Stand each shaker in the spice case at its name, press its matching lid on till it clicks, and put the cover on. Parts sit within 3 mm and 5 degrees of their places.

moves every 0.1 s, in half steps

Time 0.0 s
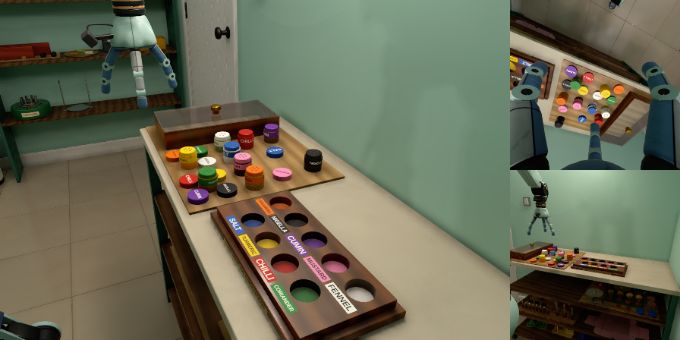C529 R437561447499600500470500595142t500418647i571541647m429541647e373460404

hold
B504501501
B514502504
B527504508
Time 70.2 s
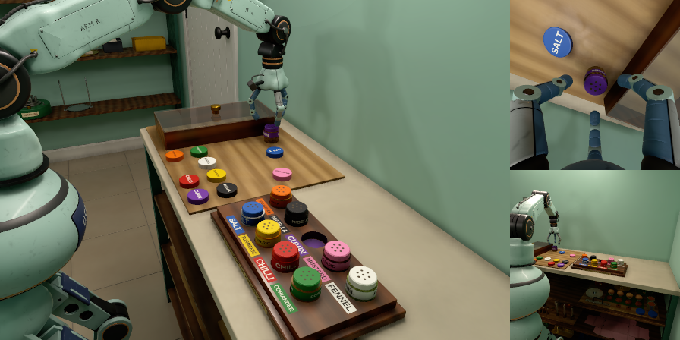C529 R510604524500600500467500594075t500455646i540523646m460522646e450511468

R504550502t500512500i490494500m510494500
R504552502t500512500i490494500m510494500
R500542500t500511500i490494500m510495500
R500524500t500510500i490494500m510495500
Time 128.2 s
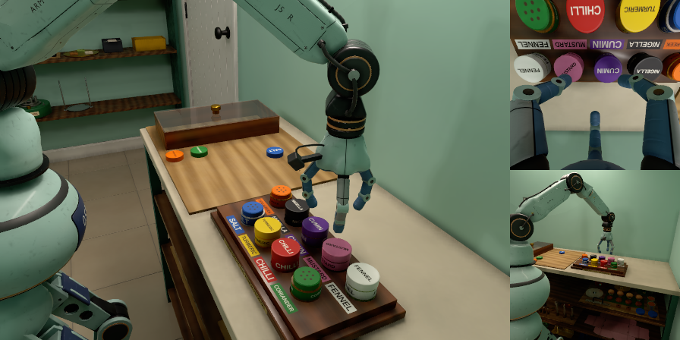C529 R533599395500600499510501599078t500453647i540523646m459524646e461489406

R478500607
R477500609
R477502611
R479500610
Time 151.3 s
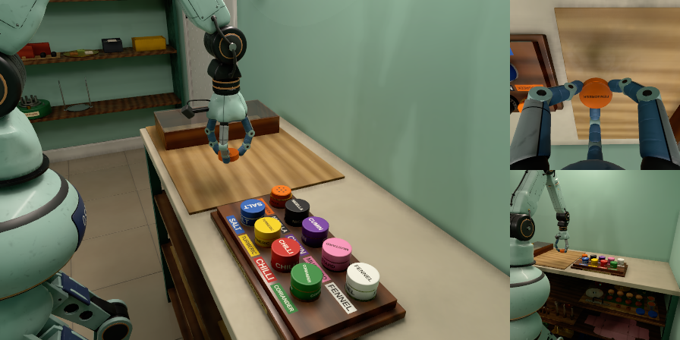C529 R484600452499600501511499599043t500472646i526515646m474515646e436468431

R582502426
R581500427
R579500427
R576504428
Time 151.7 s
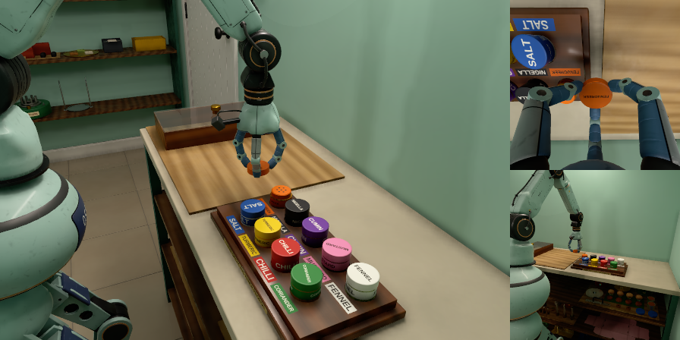C529 R501600436499600501511499599043t500472646i526515646m474515646e444473425

R563506441498500499500
R544506459
R523502480
hold
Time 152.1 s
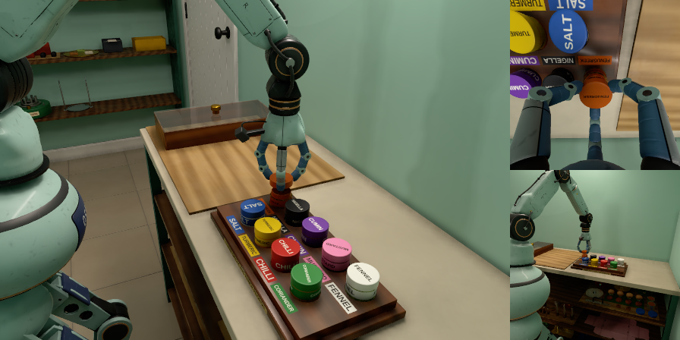C529 R512602426499600501510499599043t500472646i526515646m474515646e450478420

hold
hold
R500516500
R500528500498500499500
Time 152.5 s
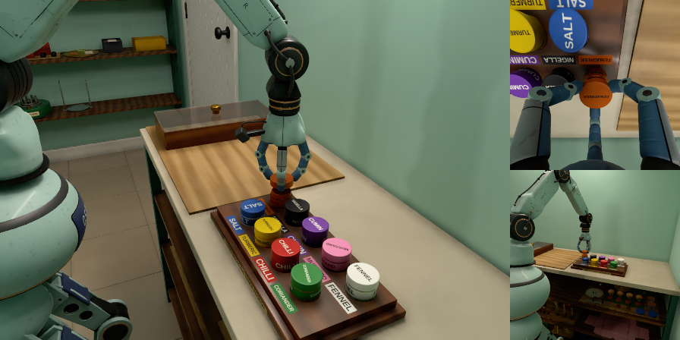C529 R512603426500600500511500599043t500472646i526515646m474515646e451479421

R500528500
R500520500
hold
R500502500
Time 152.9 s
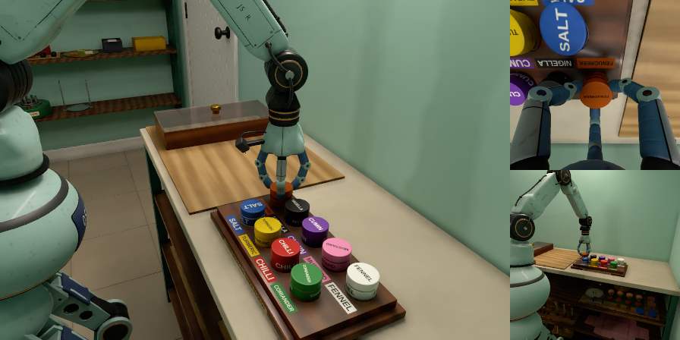C529 R512607426500600500511500599043t500472646i526515646m475515646e453481421

hold
hold
R500510500
R500520500
R500524500
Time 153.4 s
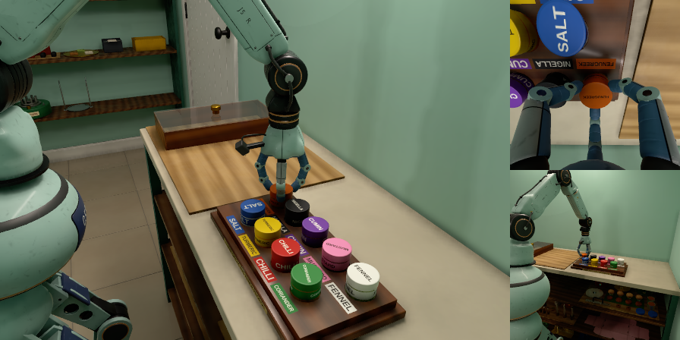C529 R512609426500600500511500599043t500472645i526515645m475515645e454482421

R500528500
R500528500
hold
hold
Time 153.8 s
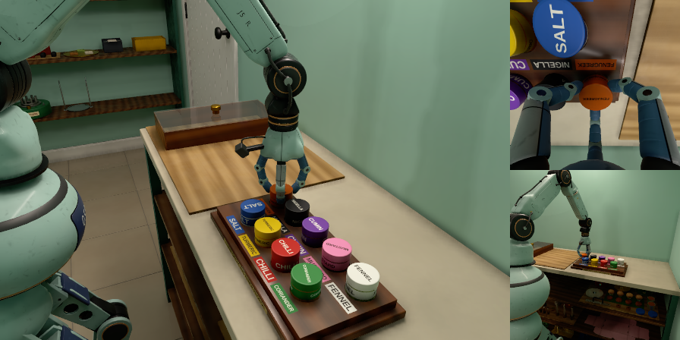C529 R512610426501600500511500599042t500472645i526514645m475515645e454482421

R500508500t500517493i478488490m522487490
R500494500t500506498i492496498m508495498
R500494500t500499500i501500500m499500500
R500494500t500497500i502501500m498501500
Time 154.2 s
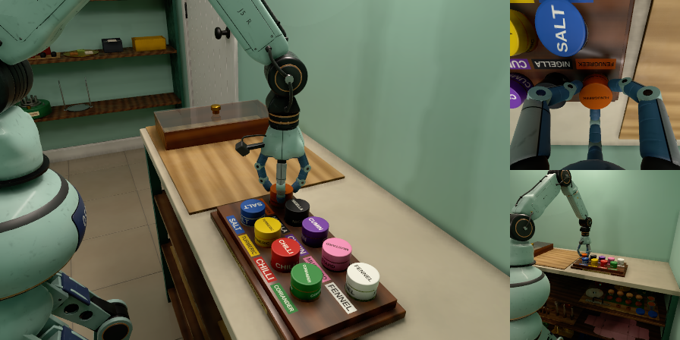C529 R512609426500600500511500599044t500471646i527514645m474515646e454482421

R500490500t500496500i503502500m497502500
R499480502
R494460513500498500500
R488446530500492500500t500498500m499501500
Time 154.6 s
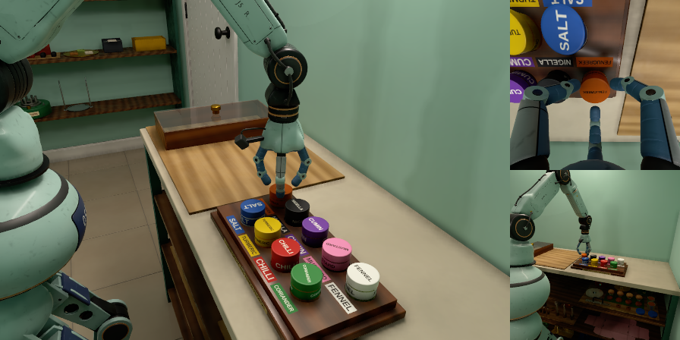C529 R511604427500600500510500600052t500467646i530516646m471517646e451479421

R477446558500480500500t500497500i501501500m498501500
R469456580500470500500t500497501i502502501
R465470594500464500500m498501501
R462482599502462501500t500498501
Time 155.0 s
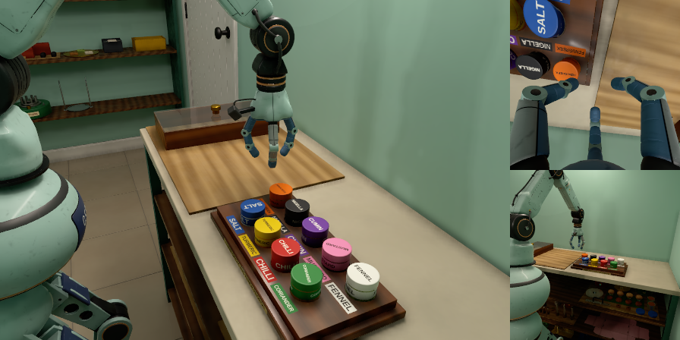C529 R505594443501600499489501599057t500464646i532518646m469518646e443473427

R461492601501462503500t500499500
R461498601500462500500
R461500601500462500500
R459500600502462501500
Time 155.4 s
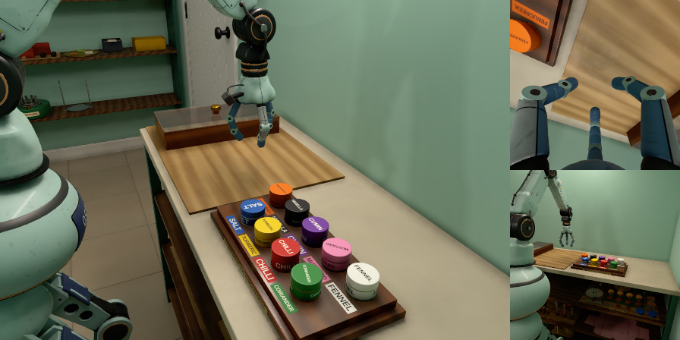C529 R496593466501600499461501592059t500463646i532518647m468519647e439472437

R460500598502464501500
R461500601502462501500
R461500601502462501500
R460502598500462500500
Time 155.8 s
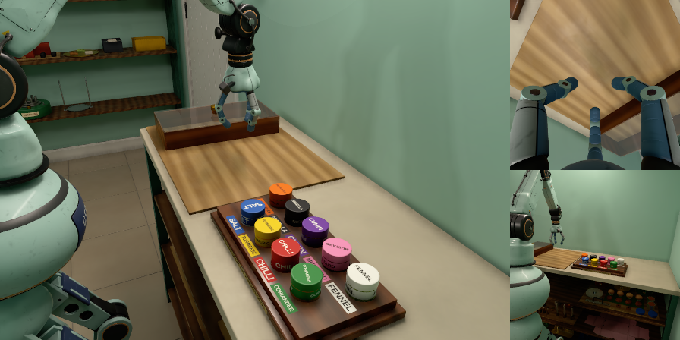C529 R488593488500600500436500577059t500463646i532518647m468519647e436474446

R462500599500462500500
R461500601502462501500
R461500601502464501500
R460500598500464500500
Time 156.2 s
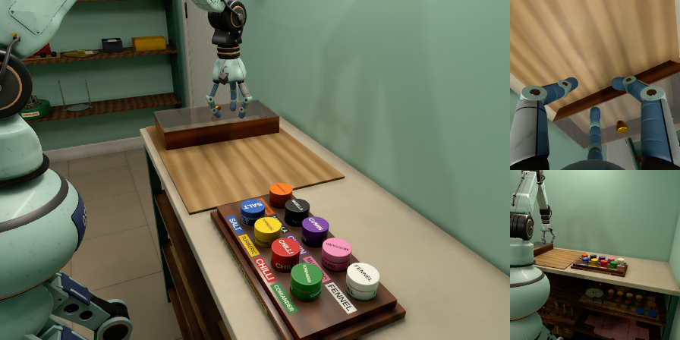C529 R479593509500600500417500556059t500463646i532518647m468519647e433479457

R459502600500462500500
R461502601502462501500
R461502601502462501500
R463502593502464501500
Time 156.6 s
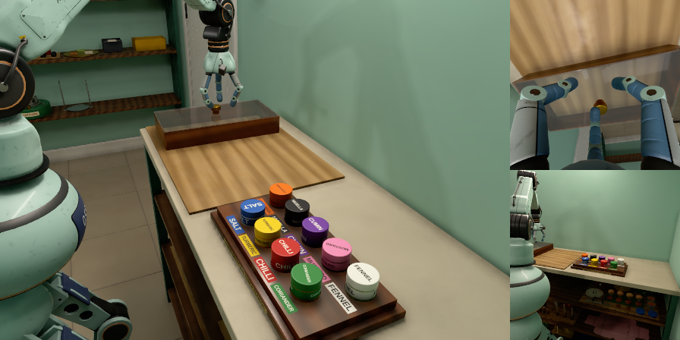C529 R471593532500600499405500530059t500463646i532518647m468519647e430487469

R468504578502472501500
R480506552501482498500
R490504526501490498500
R497500507502496501500
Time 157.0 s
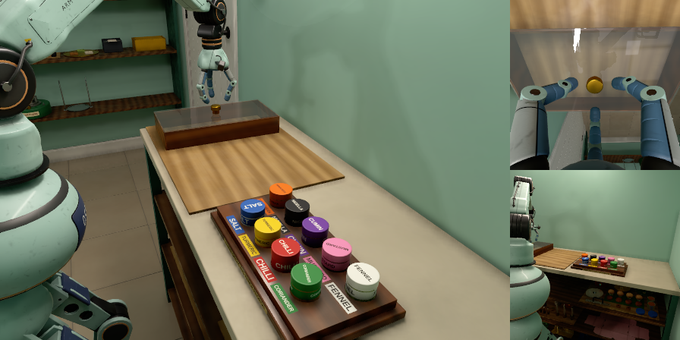C529 R466594544501600499401501514059t500463646i532518647m468519647e428494476

R500500500
hold
R502504501t500506500i495497500m505497500
R504526502t500512500i490494500m511494500
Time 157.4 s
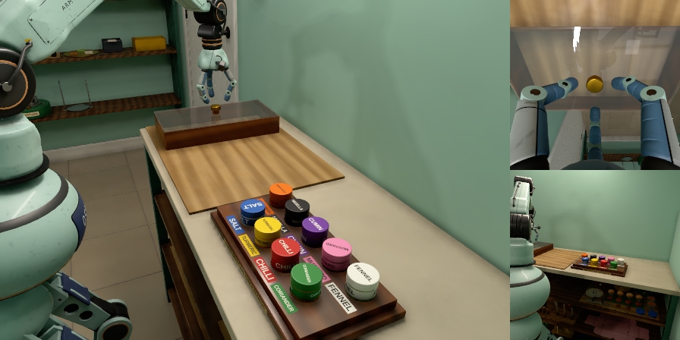C529 R466594544500600500401500514056t500464646i531518647m469518647e428494476

R506548501t500512500i489494500m511494500
R504550500t500512500i489494500m511493500
R502538501t500512500i489494500m511493500
R500522500t500504499i494497498m506496498
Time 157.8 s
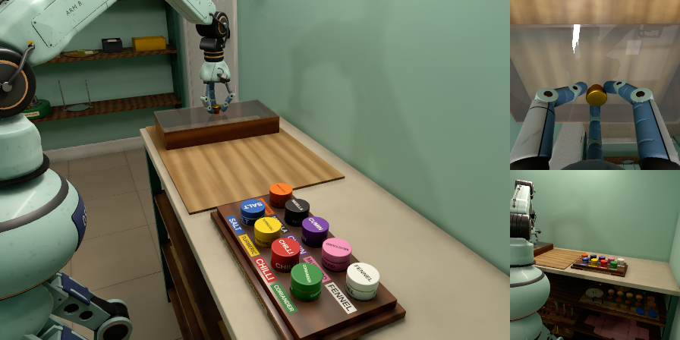C529 R466604544500600500401500514029t500480647i520511648m480511648e430499478

Rt500513492i479488487m521488487
Rt500527482i465480471m535480471
Rt500534474i458477459m542477458
Rt500533476i460478462m540478461
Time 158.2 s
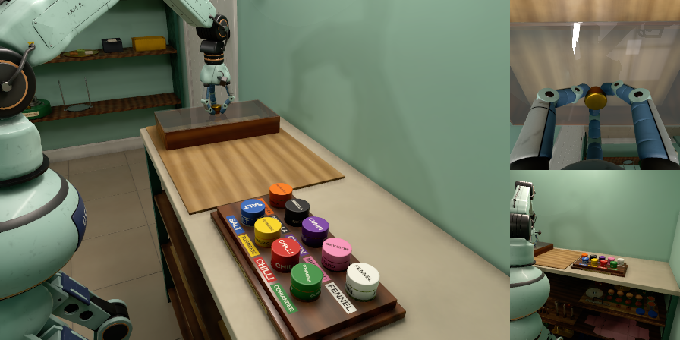C529 R467605544500600500401500514020t500483644i516509644m484508644e430499478

R500498500m539479463
Rt500531478i461478464
hold
R500494500
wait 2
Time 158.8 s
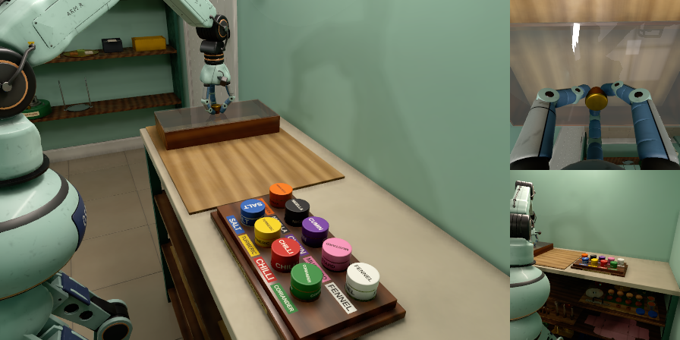C529 R467605544500600500401500514019t500484643i516509644m485509644e430499478

hold
R500488500
R499474497
R502452490500502500500
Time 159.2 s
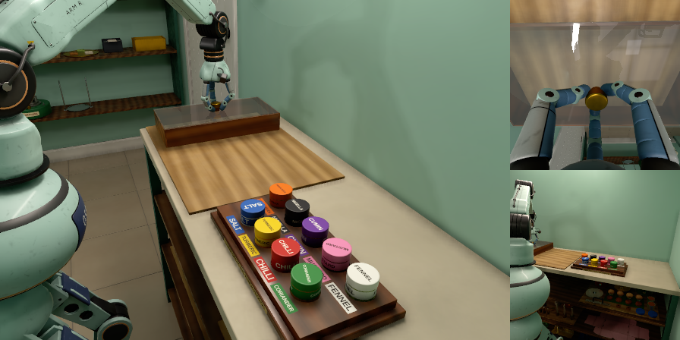C529 R467602544500600500401500514019t500484643i516509644m485509644e430498478

R507432477500506500500
R516430448500516500500
R523440423500524500500
R529456405500528500500
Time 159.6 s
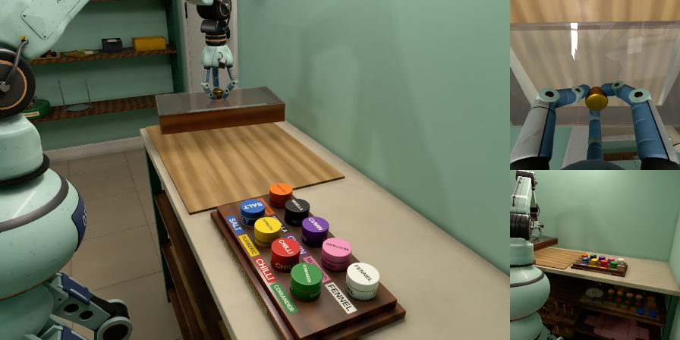C529 R471589531500600500404500527019t500484643i516509644m485509644e429486469

R533472398500530500500i462477464m538478464
R533484396500530500500
R533492398499528502500
R533496396497528501500
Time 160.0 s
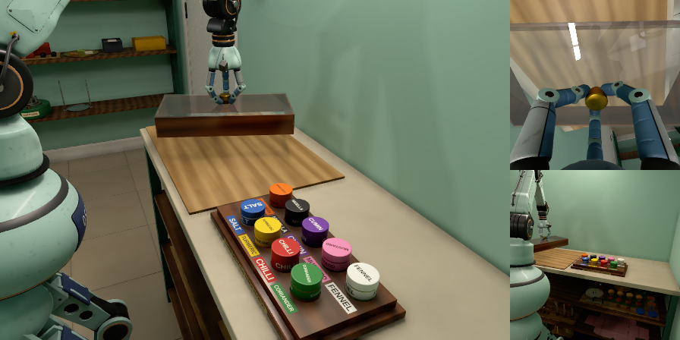C529 R477586511500600501411500546019t500483643i516509644m485509644e430476455

R532496394498530499500
R532496396500530500500
R532496396500530500500
R533496396498528499500
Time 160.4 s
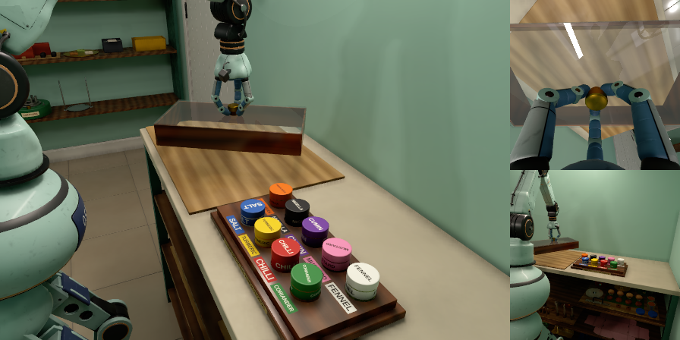C529 R485586485500600501426500567019t500484643i516509644m485508644e431470444

R533496396498528499500
R532496396499530502500
R533496396499530502500
R533498396498528499500
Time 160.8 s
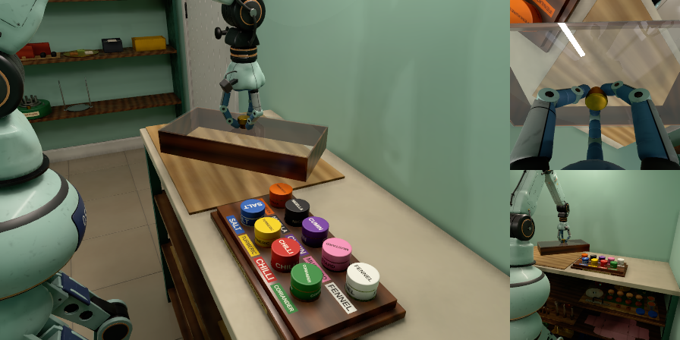C529 R492586462500600501442499582019t500484643i516509644m485509644e433467434

R532498396498528499500
R531496397498530499500
R533496396498530499500
R533496396500528500500
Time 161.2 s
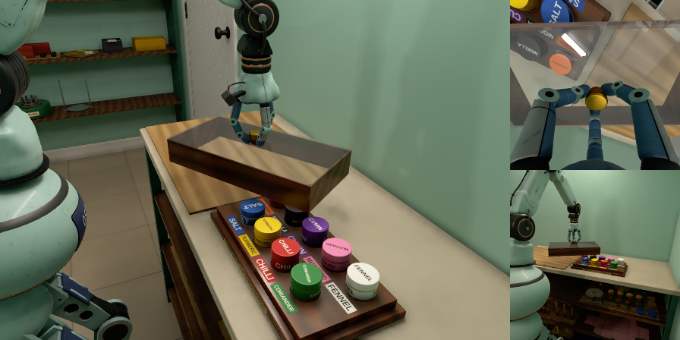C529 R499586440500600500462500592019t500484643i516509644m485509644e435466425

R532498394500528500500
R532498396498530499500
R532496396498530499500
R533496398500528500500
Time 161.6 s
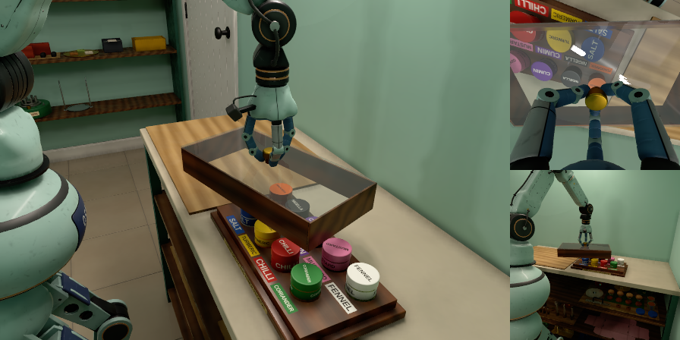C529 R506586417500600501484499599019t500484643i516509644m485509644e439468417

R533498396500530500500
R532498396498530499500
R530498399497528501500
R524500421498522499500
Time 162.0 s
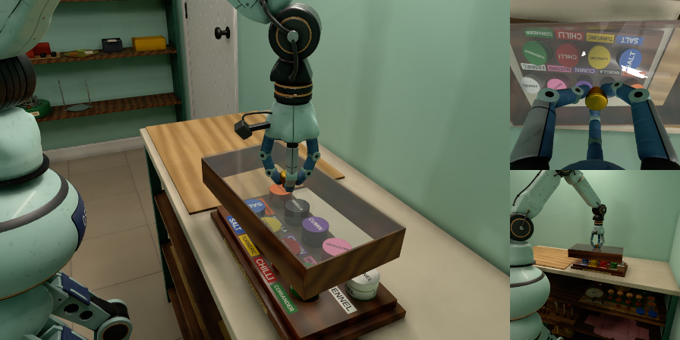C529 R513586396500600500503500600019t500484643i516509644m485509644e444472408

R517502446500516500500
R509500471
R503498493498502499500
hold
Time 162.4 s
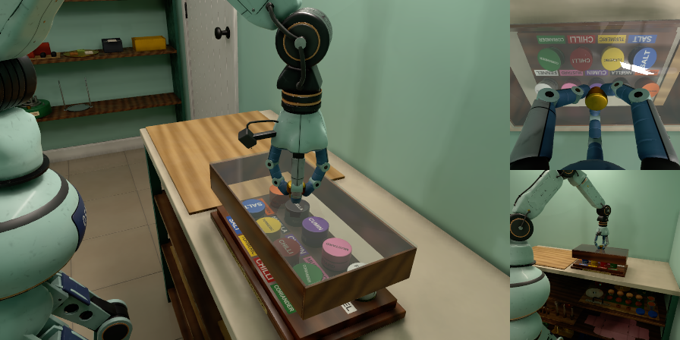C529 R515587389500600500511500599019t500484643i516509644m485509644e446474404

Ri462477465m537477465
hold
hold
R500498500
hold
R500498500
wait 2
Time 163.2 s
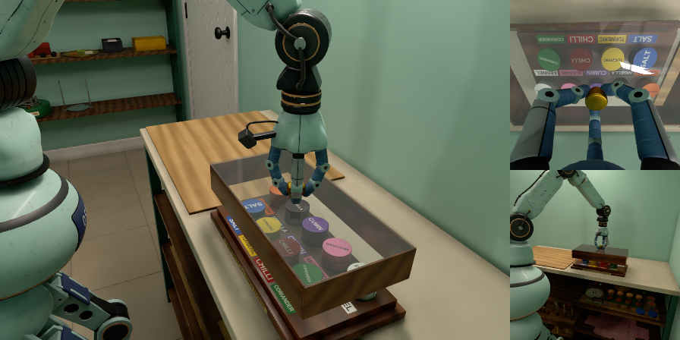C529 R515588389500600500511500599019t500483643i516509644m485508644e446474404

R499520502500502500500
R498540504
R501544503500502500500
R502534501
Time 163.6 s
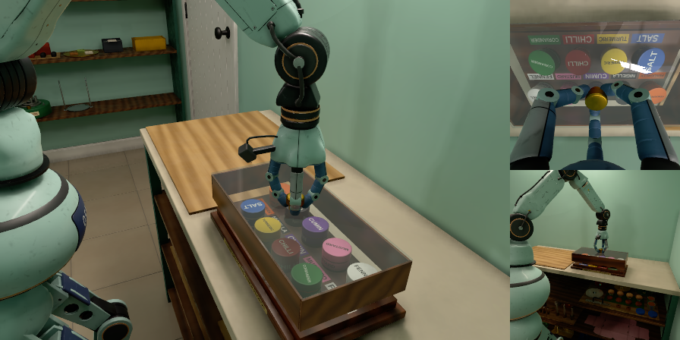C529 R515595389500600500512500599019t500483643i516509644m485508644e450477404

R498518499
hold
hold
R499496502
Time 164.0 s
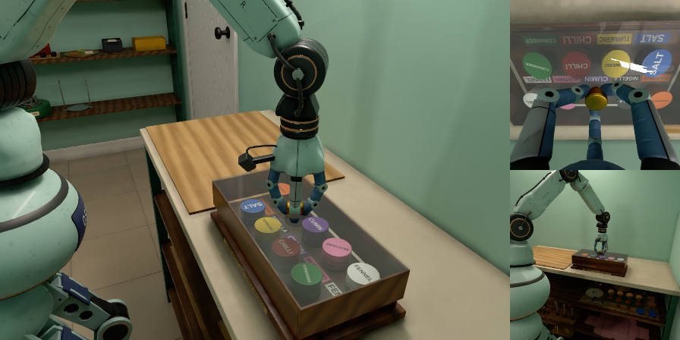C529 R515598389500600500512500599019t500483643i516509644m485508644e451478404

hold
R500498500t500531477i463476465
R500500500
R500504500
R500506500
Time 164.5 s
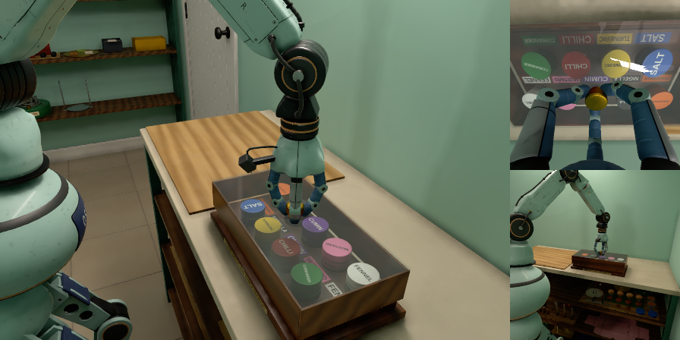C529 R515598390500600500512500599019t500483643i516508644m485508644e451478404

R500508500
R500508500
R499508502
R499506502
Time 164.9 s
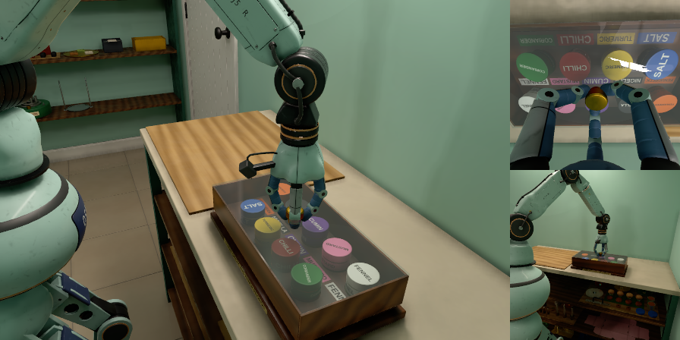C529 R515601390500600500512500599019t500483643i516508644m485508644e452480404

R498506499
R498508499
R500508500
R500506500
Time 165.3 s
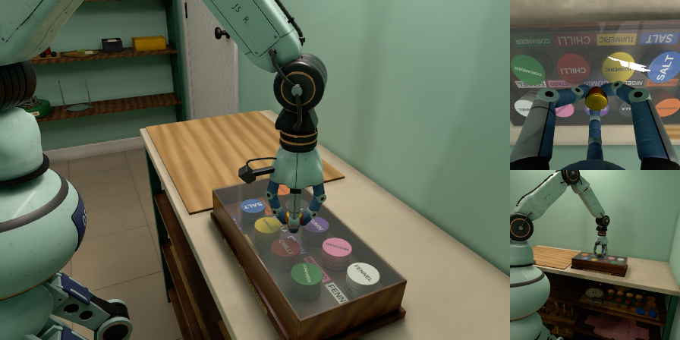C529 R515603390500600500512500599019t500483643i516508644m485508644e453481403

hold
hold
Rm536477466
hold
R500502500t500520488i475483483m525484483
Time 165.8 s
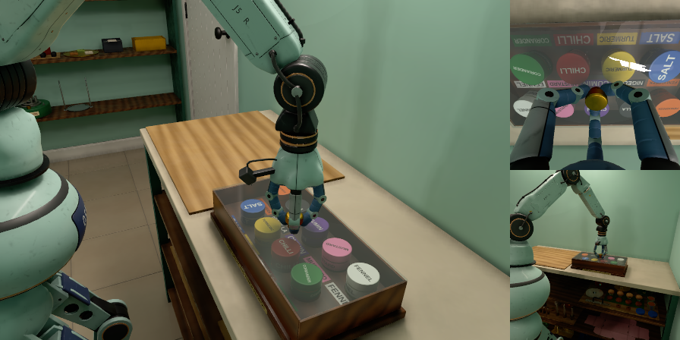C529 R515604390500600500512500599018t500483643i516508644m485508644e454481403

Rt500504498i495497498m505497498
R499500502t500498500i501501500m499501500
R499498502t500496500i503502500m497502500
Rt500492501i507505501m492505501
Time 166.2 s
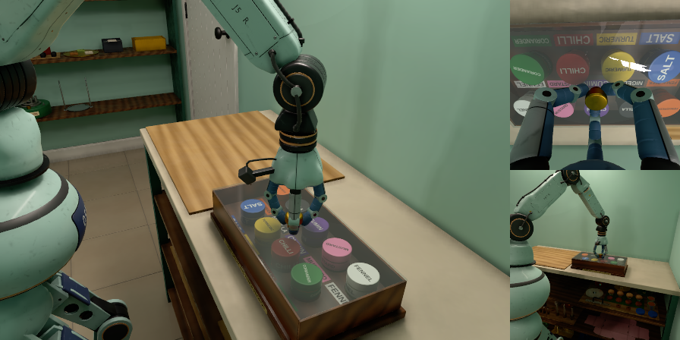C529 R515603390500600500512500599024t500480643i518509644m483510644e453481404

Rt500480502i517510502m482510502
R500500500t500477502i520512502m480512502
Rt500487502i519511502m482511501
R500500500t500497501i515509502m487508501
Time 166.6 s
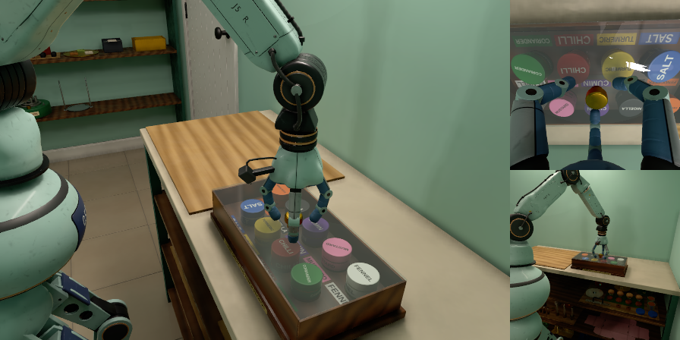C529 R515603390500600500512500599064t500459646i533519645m465520646e453481403

R500494500t500502501m491505501
R500480500t500509498i490495498m511493498
R498456499t500525492i463479486m537479487
R494434499t500537482i449470469m551471470
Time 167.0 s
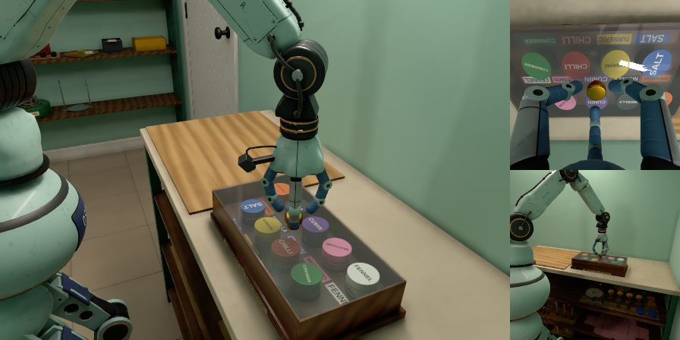C529 R515596390500600500512500599028t500477642i518510640m481511641e451478404

R486418493t500491503i507504503m494503503
R473412487
R460414481
R456424481
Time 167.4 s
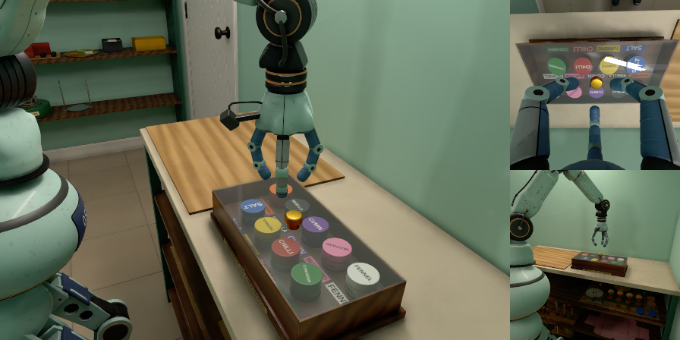C529 R508577387501600500512500599057t500463647i531518646m469518647e439468405

R463446485
R475466488t500499499
R490486493
hold
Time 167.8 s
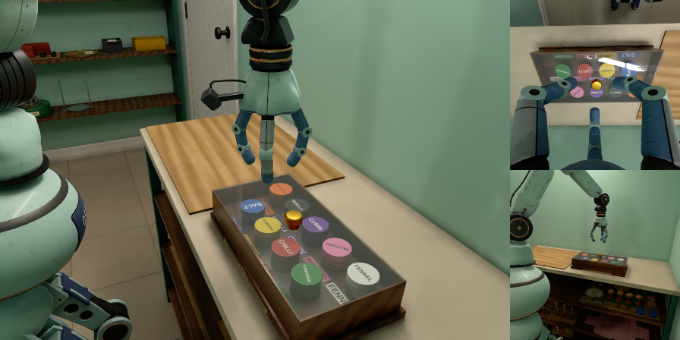C529 R503571384501600500512500599061t500461647i534519647m467519647e432463405

R500500500
hold
hold
hold
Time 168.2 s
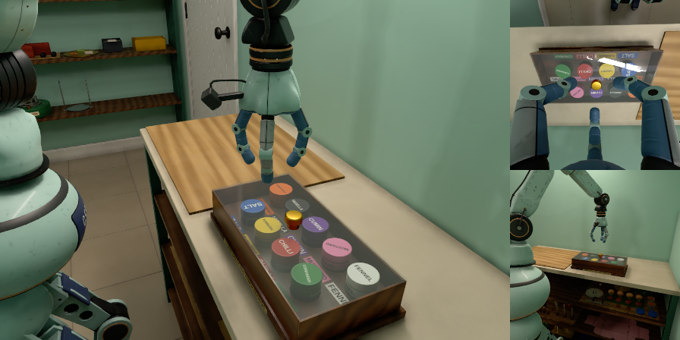C529 R503571384500600500512500599061t500461646i534519647m466519647e432463405

hold
hold
hold
hold
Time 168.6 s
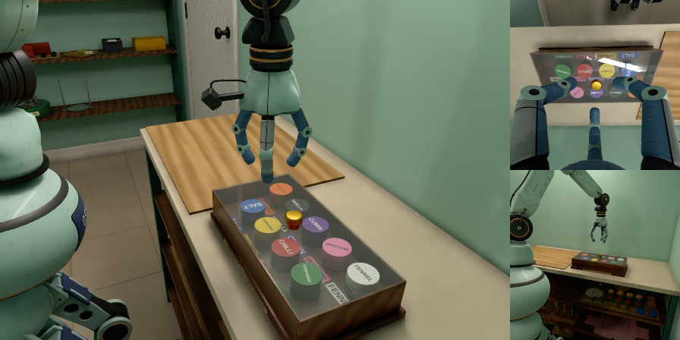C529 R503571384500600500512500599061t500461646i534519647m466519647e432463405

done
